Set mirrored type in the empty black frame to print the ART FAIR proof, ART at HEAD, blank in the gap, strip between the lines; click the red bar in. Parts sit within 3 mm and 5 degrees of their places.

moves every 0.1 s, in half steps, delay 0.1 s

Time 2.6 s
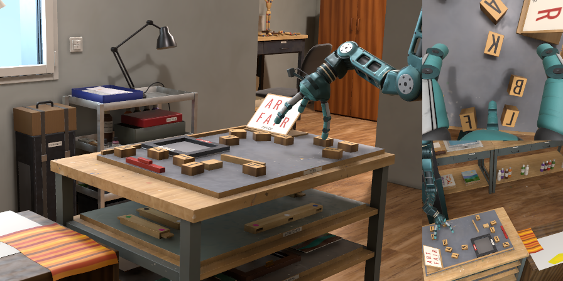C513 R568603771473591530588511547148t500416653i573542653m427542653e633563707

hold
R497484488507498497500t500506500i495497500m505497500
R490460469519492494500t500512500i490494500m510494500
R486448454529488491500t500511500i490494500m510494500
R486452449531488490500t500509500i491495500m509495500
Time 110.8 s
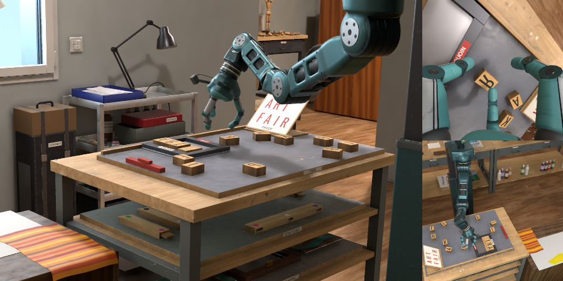C513 R506605775485592535561481577069t500457652i537521652m463521652e552567711

R511506510500480500500
R504504505500490500500
R501500502
hold
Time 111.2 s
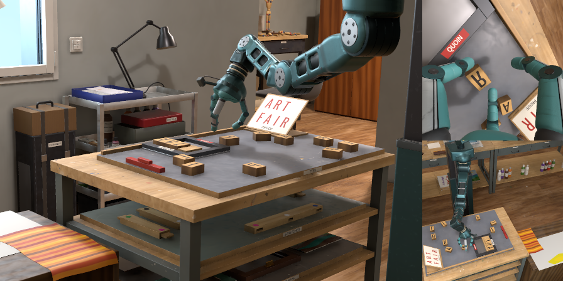C513 R508606777480593532547481586069t500457652i537521652m463521652e554562715

hold
R508514503
R516526506
R518530505500498500500
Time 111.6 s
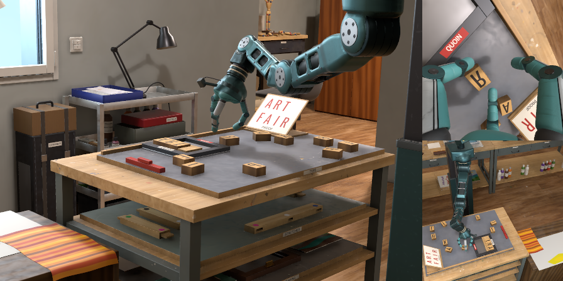C513 R509608778480593532548481586069t500457652i537521652m463521652e554562715

R512526503
R505524502
R503522501
R500514500
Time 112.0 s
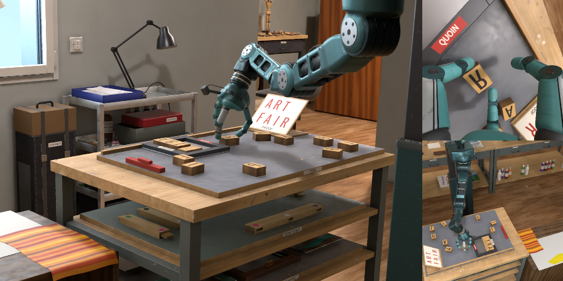C513 R511613778480593532547481586069t500457652i537521652m463521652e556564715

hold
hold
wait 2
Rt500508500m507496500
hold
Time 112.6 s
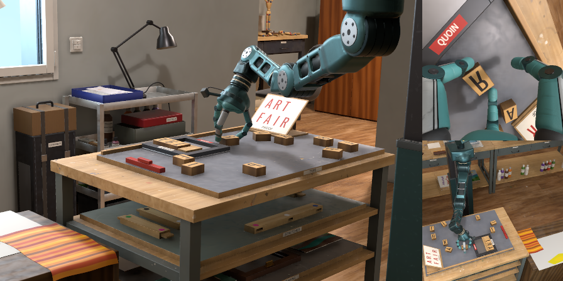C513 R511614778480593532547481586069t500457652i537521652m463521652e556564715

hold
Rt500503500m503498500
Rt500504500m505497499
Rt500505500m507496499
Rt500506499m508495498
Rt500507498m509495498
Rm510494498
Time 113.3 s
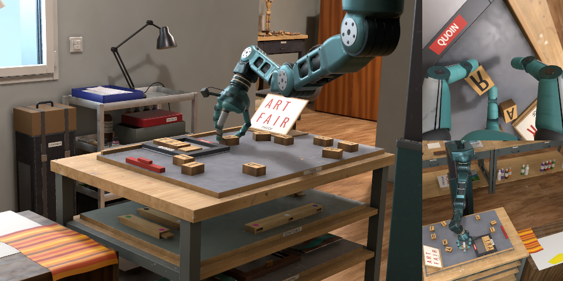C513 R511614778480593532547481586060t500464653i537521652m468518653e556564715

Rt500508497m511494497
hold
hold
R500484500
